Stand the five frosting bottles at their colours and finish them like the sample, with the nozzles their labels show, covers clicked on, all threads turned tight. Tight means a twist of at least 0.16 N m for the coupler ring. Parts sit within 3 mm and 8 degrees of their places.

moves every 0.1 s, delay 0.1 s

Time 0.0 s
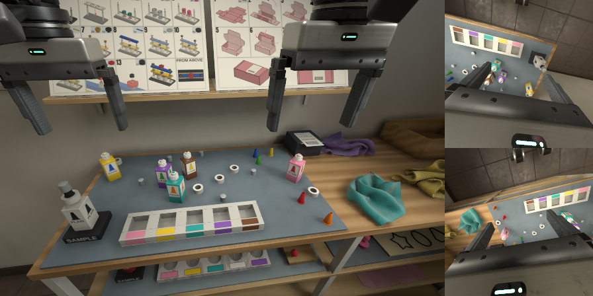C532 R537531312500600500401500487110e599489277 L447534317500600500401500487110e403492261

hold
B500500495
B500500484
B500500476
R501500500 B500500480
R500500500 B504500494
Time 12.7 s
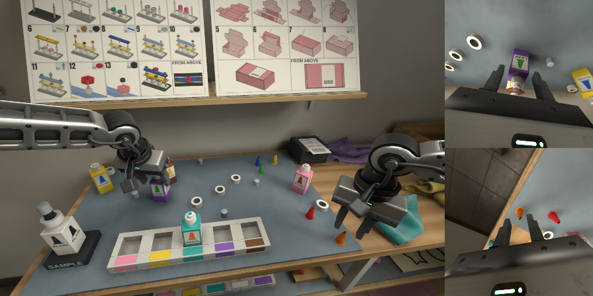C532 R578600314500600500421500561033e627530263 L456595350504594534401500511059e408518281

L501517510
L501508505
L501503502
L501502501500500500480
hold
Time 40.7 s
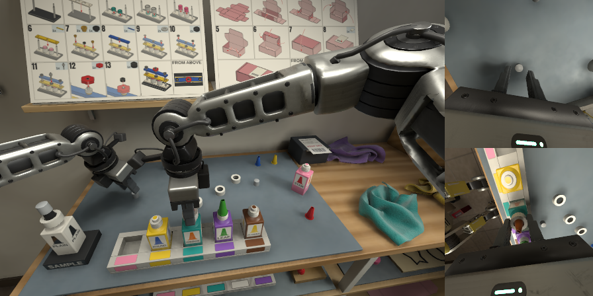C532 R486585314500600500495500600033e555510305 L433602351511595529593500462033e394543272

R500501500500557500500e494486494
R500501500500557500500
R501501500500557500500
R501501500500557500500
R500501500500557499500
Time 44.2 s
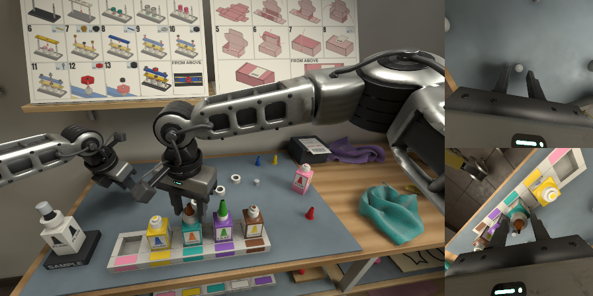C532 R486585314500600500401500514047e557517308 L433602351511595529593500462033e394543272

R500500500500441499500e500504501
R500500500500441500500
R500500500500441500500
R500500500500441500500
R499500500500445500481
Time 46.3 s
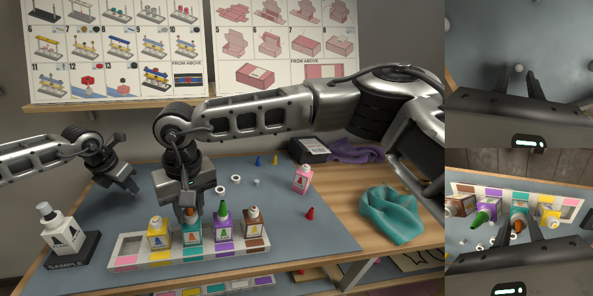C532 R486586313500600500407500464033e557520308 L433602351511595529593500462033e394543272

R501500501500559500500
R501500501500560500500
R500501500500559500500e497490497
R500501500500559500500
R500501500500559500500
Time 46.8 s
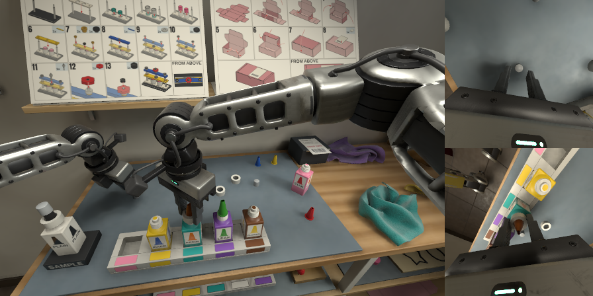C532 R486586313500600500426500567033e556515307 L433602351511595529593500462033e394543272

R500501500500559500500e496489496
R500501501500559499500
R500500501500559499500
R501500501501560500500
R501500500501560500500e495486494
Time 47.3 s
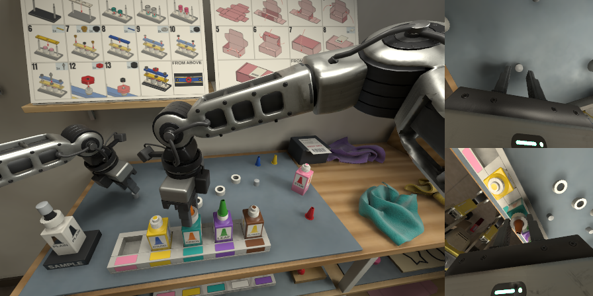C532 R486586313500600499538501593033e554509305 L433602351511595529593500462033e394543272

R500500500501559499500
R500500500501559499500
R501500501500559499500
R501500501500559500500e492484491
R501500500500559499500
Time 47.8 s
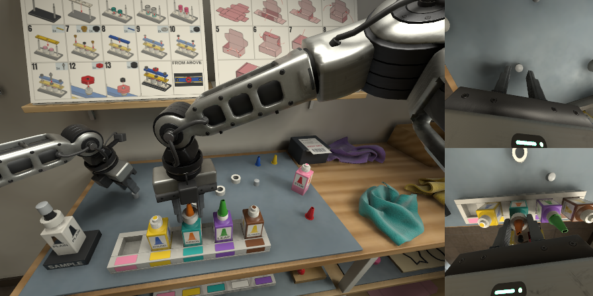C532 R486586314499600499600501508033e551501301 L433602351511595529593500462033e394543272

R501500500500559499500
R500500500500559499500
R500501500500559499500
R500501500500559499500
R501500500500555500500
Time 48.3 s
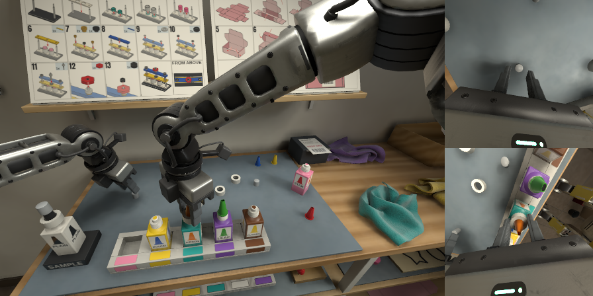C532 R486586314500600500561500421033e546495296 L433602351511595529593500462033e394543272

R501500500500535500500
R500500500500508500513
R500500500500477500500
R500500500500453500500
R500500500500443500500
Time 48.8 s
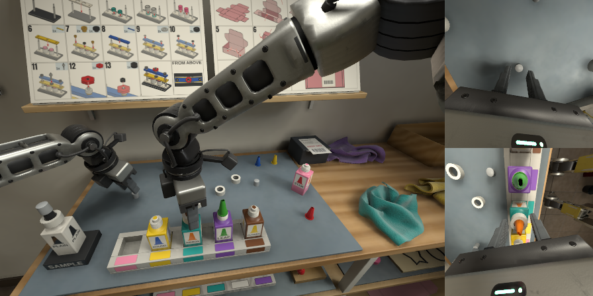C532 R486586313499600500556500417046e546494296 L433602351511595529593500462033e394543272

R500500500500441500500
R500500500500441500500
R500500500500441500500
R500500500501441500500e507511507
R500501500500441500500
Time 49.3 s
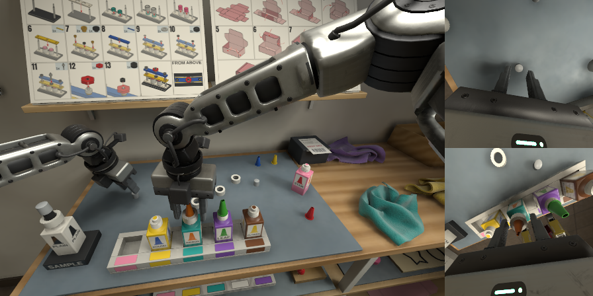C532 R486586313500600500599500513046e551502301 L433602351511595529593500462033e394543271

R500500500500441500500
R500500500500441500500
R500500500500441500500
R500500500500441500500e504511505
R500500500500441500500
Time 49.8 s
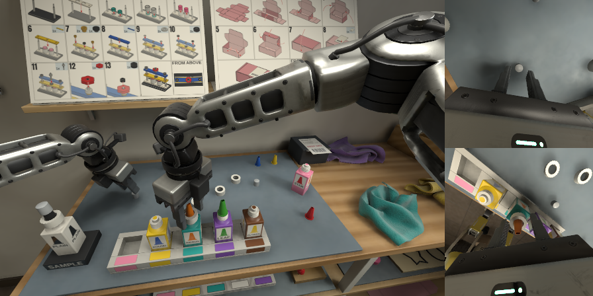C532 R486586314500600500533500594046e554509305 L433602351511595529593500462033e394543272

R500500500500441500500
R500501500500441500500
R500500500500441500500e502509503
R500500500500441500500
R500500500500441500500
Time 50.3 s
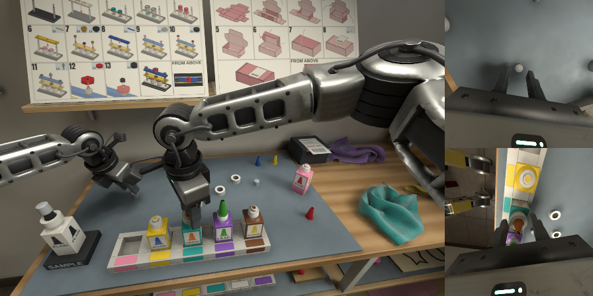C532 R486586314500600500439500579046e556514307 L433602351511595529593500462033e394543272

R500501500500441500500
R500500500500441500500e501507502
R500500500500441500500
R500500500500441500500
R500500500500441499500
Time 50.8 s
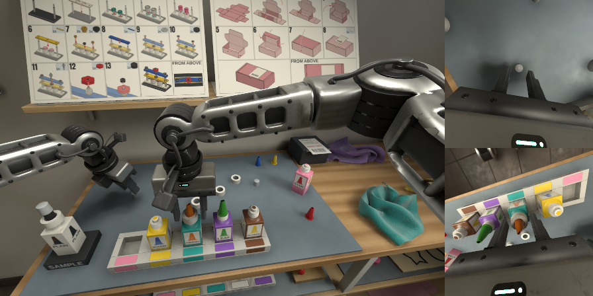C532 R486586314500600500405500470046e557520308 L433602351511595529593500462033e394543272

R500500500500441500500
R500500500500441500500e500505501
R500500500500445500482
R499500500500466500500
R500501500500488500500
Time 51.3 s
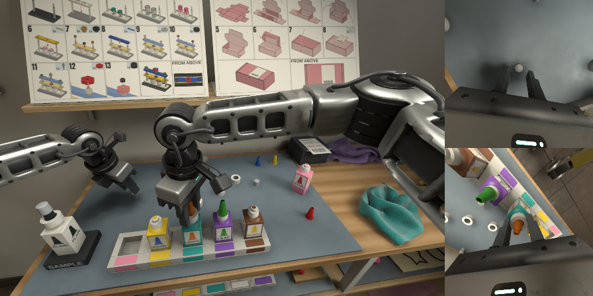C532 R486586314500600500469500405033e558523309 L433602351511595529593500462033e394543272

hold
R500501500500500500492
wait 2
R500501500500524500500
R500501500500549500500
R501501500500559500500e498491498
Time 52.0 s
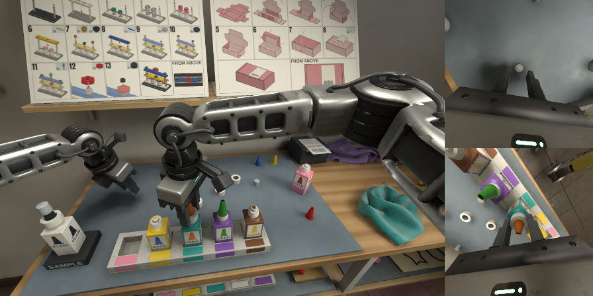C532 R486586314500600501449500414033e558522309 L433602351511595529593500462033e394543272

R501501500499559500500
R500501500499559500500
R500501500500559500500
R500501500500559500500e498491498
R500501501500559500500
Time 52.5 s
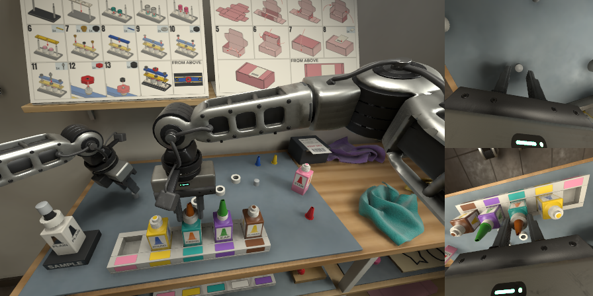C532 R486586313500600500400500507033e557518308 L433602351511595529593500462033e394542272

R500501501500560500500
R500501501501560500500
R500501500501559500500e497490497
R500501500501559500500
R500501501500559500500e497488496
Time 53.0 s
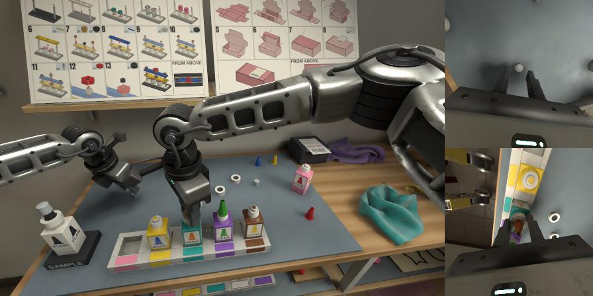C532 R486586313500600500452501588033e556514307 L433602351511595529593500462033e394543272

R501501501500559500500
R501501501501559500500
R501501500501559499500
R500501501501559499500e493485493
R501501501501559499500
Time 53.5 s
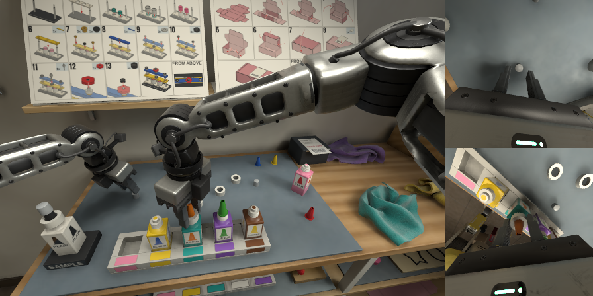C532 R486586313499600499566501575033e553507304 L433602351511595529593500462033e394543272

R501501501501559499500
R501500500500560499500
R501500500500559499500
R501500500500559499500
R501500500500559499500e487483488
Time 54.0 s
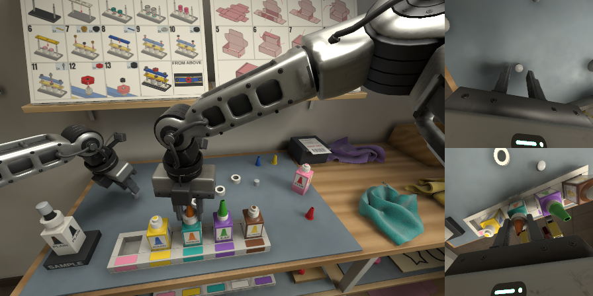C532 R486586313499600500597501475033e550500300 L433602351511595529593500462033e394543272

R500501500500559499500
R500501500500559499500
R501500500500555499500
R501500500500535500500
R500500500500509500513
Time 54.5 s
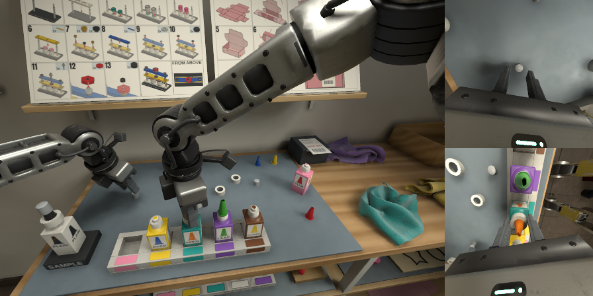C532 R486586314500600500534500406033e544493294 L433602351511595529593500462033e394543272

R500500500500479500500
R500500500500457500500
R500500500500447500500
R500500500500446500500
R500500500500446500500
